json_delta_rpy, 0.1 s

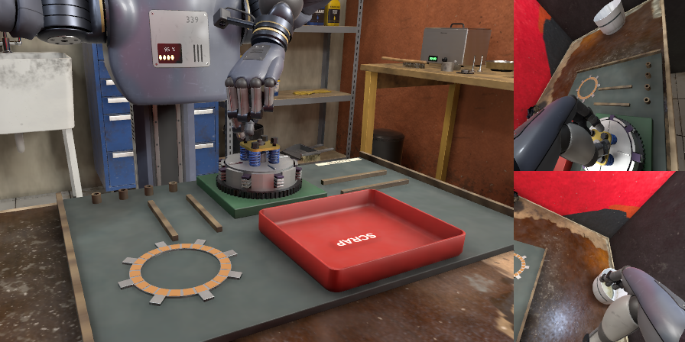R 461 -345 296, 0 0 -100, 92 -39 0, 96, tips 15 -12 123, 21 106 124, 4 106 125, -13 107 122, -28 104 102. L 429 23 113, -1 1 -100, -68 74 1, 5, tips 15 -32 124, 16 -61 125, 7 -43 69, -10 -41 64, -22 -40 57. Camera 1060 -232 268, -87 38 -31, 40 92 2

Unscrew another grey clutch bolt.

{"left": {"position": {"x": 0.3, "y": -0.3, "z": 0.3}, "rotation": {"roll": 0.0, "pitch": -0.2, "yaw": -6.0}, "grip": 0.06}}
